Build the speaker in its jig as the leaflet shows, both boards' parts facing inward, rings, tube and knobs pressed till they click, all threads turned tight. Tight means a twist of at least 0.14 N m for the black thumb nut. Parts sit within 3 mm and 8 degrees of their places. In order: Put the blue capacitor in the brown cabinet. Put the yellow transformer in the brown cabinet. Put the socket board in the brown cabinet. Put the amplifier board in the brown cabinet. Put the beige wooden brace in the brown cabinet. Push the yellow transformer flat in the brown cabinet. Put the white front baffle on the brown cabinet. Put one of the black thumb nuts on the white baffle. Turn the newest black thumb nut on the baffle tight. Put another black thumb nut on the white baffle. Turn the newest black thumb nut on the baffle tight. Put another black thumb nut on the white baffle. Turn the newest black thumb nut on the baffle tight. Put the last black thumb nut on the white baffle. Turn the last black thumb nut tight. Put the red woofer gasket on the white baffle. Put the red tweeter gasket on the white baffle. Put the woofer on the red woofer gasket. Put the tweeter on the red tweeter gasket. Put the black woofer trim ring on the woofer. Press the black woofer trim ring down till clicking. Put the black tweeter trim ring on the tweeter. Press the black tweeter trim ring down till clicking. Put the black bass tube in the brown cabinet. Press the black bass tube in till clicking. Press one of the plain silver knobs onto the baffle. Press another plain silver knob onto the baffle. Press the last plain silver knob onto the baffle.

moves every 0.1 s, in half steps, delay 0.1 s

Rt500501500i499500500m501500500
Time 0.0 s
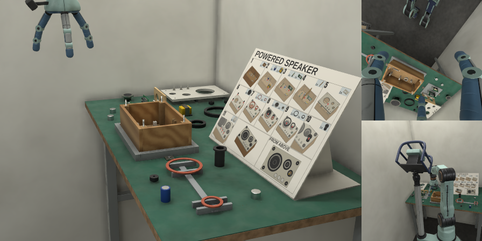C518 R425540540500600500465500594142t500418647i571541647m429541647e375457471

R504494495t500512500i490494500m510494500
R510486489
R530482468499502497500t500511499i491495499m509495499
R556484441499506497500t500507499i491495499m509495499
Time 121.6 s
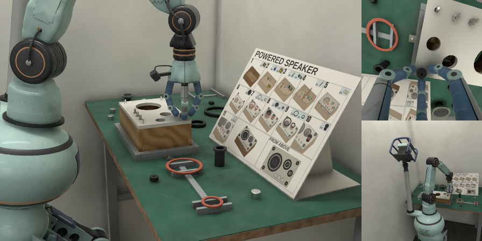C518 R502585538500600501474499597028t500478647i519511647m481511647e440463549

R500500500501382498500
R500500500501380498500
R500500500500410500500
R500500500500456500500
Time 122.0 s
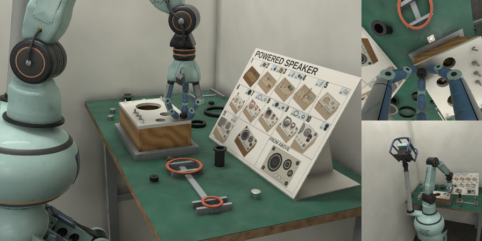C518 R502585538500600500415499553028t500478647i519511647m481511647e439463549

hold
hold
Rt500505500i495497500m504498500
R501502498
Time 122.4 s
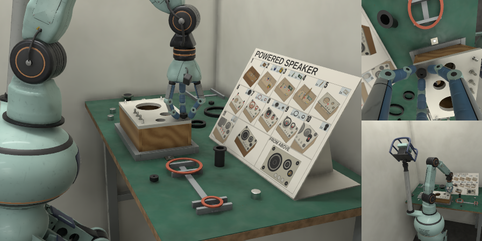C518 R502585538500600500410499543028t500478647i519511647m481511647e440463549

Rt500505500i495497500m504498500
R500500500500508500500t500502499i498498499m502499499
R500500500500550500500t500504498i494496497m506497497
R500500500500594500500t500507496i490494494m510494494
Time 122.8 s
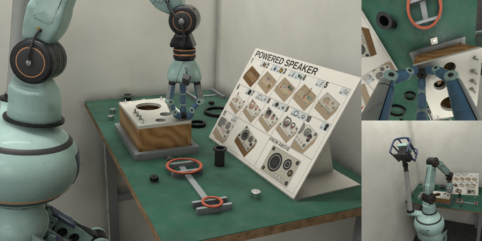C518 R502585538500600500413499549019t500483647i515508647m484509647e440463549

R500500500499616502500t500509496i488495494m510493495
R500500500499620502500t500509496i487495494m511493495
R500498500500620500500t500510496i486494493m512492494
R500498500500618500500t500510495i485494492m512492493
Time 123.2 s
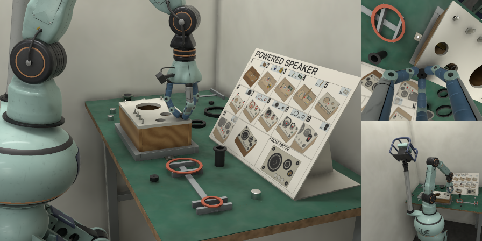C518 R502585538500600501491499600016t500484646i514507646m486509646e440463549

R500498500499618502500
R500498500499620502500
R500498500499618502500
R500498500499618502500
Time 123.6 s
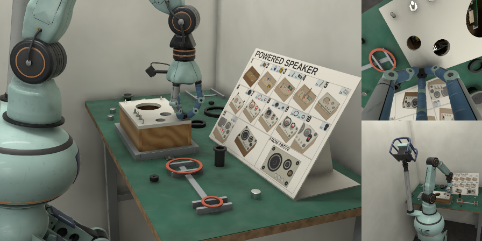C518 R502585538500600501572500569016t500484646i514507646m486508646e440463549

R500498500500620500500
R500498500498618499500
R501498498499618502500
R503498499499620502500
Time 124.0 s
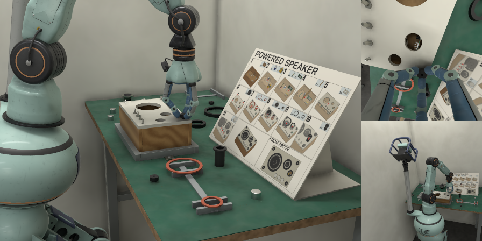C518 R502585538500600500599500487016t500484646i514507646m486508645e440463549

R501498498500620500500
R500498500500618500500
R500498500500618500500
R501498498499618502500
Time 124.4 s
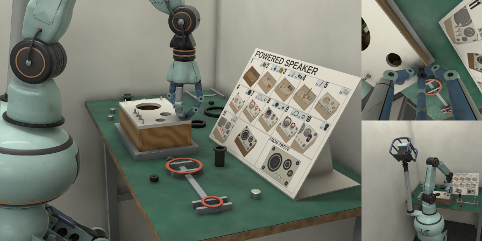C518 R502585538500600501552501415016t500484646i514507646m486508645e440463549

R501498498499620502500
R501498498498618499500m511493494
R501498498498620499500
R500498500499618502500
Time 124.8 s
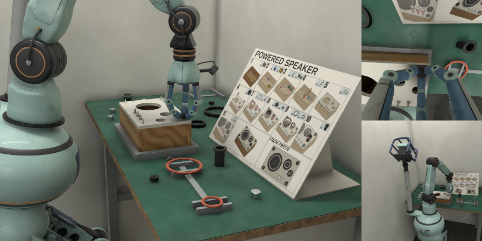C518 R502585538500600500476500403016t500484646i514507646m486507645e440463549

R500498500499618502500
R499498497500620500500
R498498499498620499500
R500498500499610502500
